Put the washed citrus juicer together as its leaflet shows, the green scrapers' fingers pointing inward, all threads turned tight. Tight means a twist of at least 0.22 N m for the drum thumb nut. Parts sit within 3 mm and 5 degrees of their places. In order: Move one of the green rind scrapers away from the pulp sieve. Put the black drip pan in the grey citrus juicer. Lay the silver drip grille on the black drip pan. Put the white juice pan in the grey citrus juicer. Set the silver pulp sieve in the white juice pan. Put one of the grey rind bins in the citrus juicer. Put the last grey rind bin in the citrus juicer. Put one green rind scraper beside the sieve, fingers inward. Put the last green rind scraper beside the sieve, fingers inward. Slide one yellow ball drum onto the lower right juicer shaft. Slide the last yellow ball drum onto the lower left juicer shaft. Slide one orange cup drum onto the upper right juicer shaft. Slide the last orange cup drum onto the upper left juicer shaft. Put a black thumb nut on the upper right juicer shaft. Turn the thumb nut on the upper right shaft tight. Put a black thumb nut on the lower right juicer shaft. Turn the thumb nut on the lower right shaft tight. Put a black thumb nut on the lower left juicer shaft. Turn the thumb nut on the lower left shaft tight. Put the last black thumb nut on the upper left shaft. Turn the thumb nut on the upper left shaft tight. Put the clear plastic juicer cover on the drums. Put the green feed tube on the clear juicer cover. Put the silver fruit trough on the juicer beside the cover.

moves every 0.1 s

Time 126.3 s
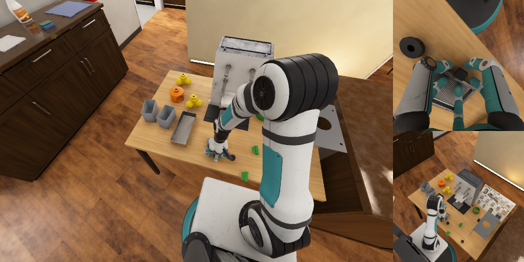C558 R533700336497599488411503546050t500467647i531490646m519527646r481527646l469490646e545546301 E516558

Rl499499501
hold
Rt500502500i499500500r500499501l500500501
Rt500506500i495501501m498497501r502497501l503501501
Rt500509500i492502500m496494501r504494500l507502501
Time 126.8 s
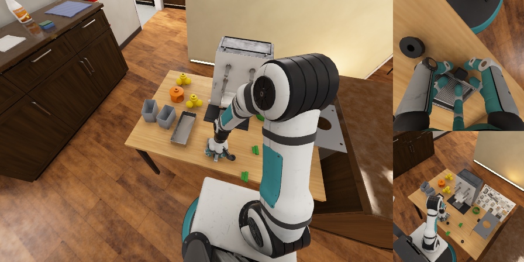C558 R533700336497599489411503546046t500470647i529490647m519526647r482525647l471490646e545546300 E516558

Rt500511500i490503500m494491500r506491500l510503500
Rt500506500i489504500m493490500r507490500l511504500
Rt500506500i499501500m496495500r503496500l505502500
Rt500504500i501500499m496496500r500501500l499500500
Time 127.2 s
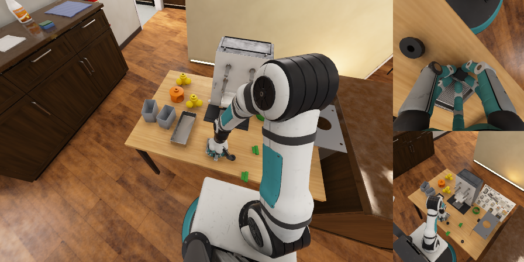C558 R533700336497599488411503546026t500480647i524492648m512517647r487518647l479493647e545546301 E516558

Rt500505498i490503495m496495497r504495497l506502497
Rt500509494i482506491m492489492r509488492l513504492
Rt500513492i477508488m490485489r512483489l519506489
Ri477508487m490486489l519505489
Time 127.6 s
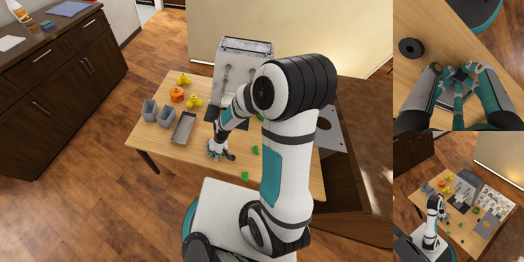C558 R533700336497599488411503546021t500482646i523493647m510515645r487515645l481495645e545546301 E516558

R501497499t500516491i472509484m488482486r515481486l522505487
R501494499t500517490i470509482m487480485r517482485l524505486
R500490499m487480485l524504486
R500487499i471509482l524503486
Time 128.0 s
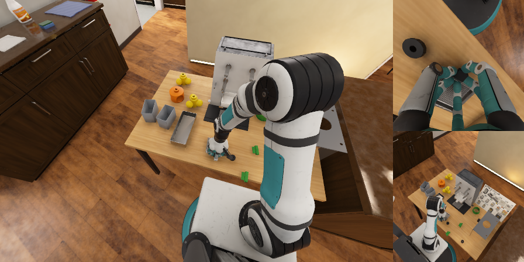C558 R533698335497599488411503546020t500482645i522493647m510515645r487513645l482496645e546545299 E516558

R500484499m488481485r518485486
R501484499
R501485500t500516490i472508483m488481486r518486486l523502486
R501489499
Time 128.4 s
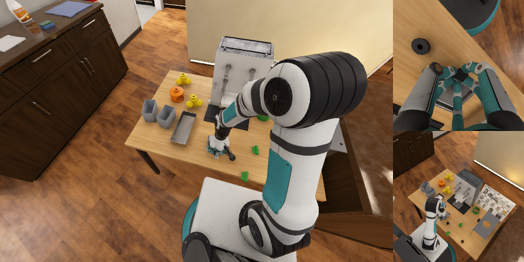C558 R533691336497599488411503546020t500482645i522493647m510515645r487513645l482496645e547541294 E516558

R501494499r519487487l523501487
hold
hold
R500499499i471509482r520487486l523500486
R501497500
